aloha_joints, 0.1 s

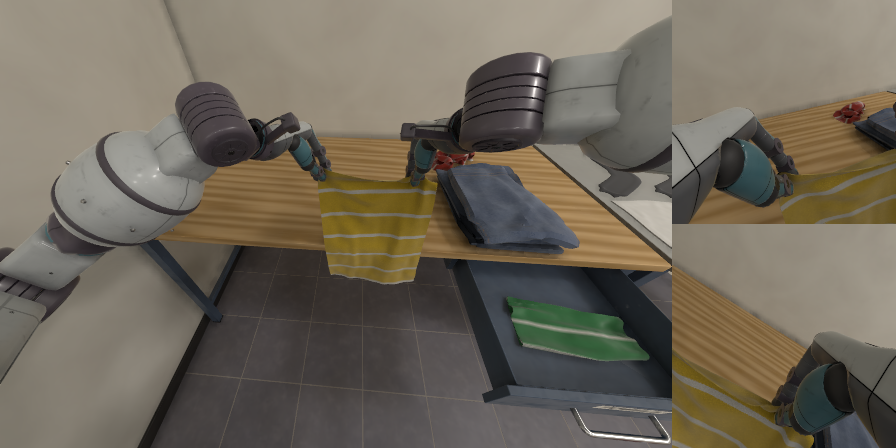R joints -30 128 66 130 53 -68 89, 689 -132 1044, 20 3 -98, 98 1 20, 0, tips 18 48 154, 30 60 154, 6 64 154. L joints 84 48 -41 130 46 -77 70, 689 83 1039, 18 -44 -88, -98 0 -20, 0, tips 21 -54 153, 35 -65 155, 5 -59 154. Torso joints 375. Base. Head 5 45. Camera 235 7 1327, 70 6 -71, 9 -100 0
[1.462, 0.833, -0.723, 2.271, 0.804, -1.345, 1.230, 0.00, 0.021, -0.054, 0.153, 0.035, -0.065, 0.155, 0.005, -0.059, 0.154, -0.523, 2.239, 1.154, 2.270, 0.921, -1.193, 1.548, 0.00, 0.018, 0.048, 0.154, 0.030, 0.060, 0.154, 0.006, 0.064, 0.154, 0.375, 0.000, 0.000, 0.000, 0.087, 0.785]

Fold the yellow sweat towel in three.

[1.443, 0.813, -0.742, 2.216, 0.768, -1.302, 1.199, 0.00, 0.025, -0.083, 0.140, 0.029, -0.045, 0.146, 0.007, -0.050, 0.149, -0.561, 2.258, 1.131, 2.220, 0.871, -1.153, 1.554, 0.00, 0.025, 0.082, 0.140, 0.028, 0.042, 0.146, 0.007, 0.054, 0.150, 0.375, 0.000, 0.000, 0.000, 0.088, 0.785]
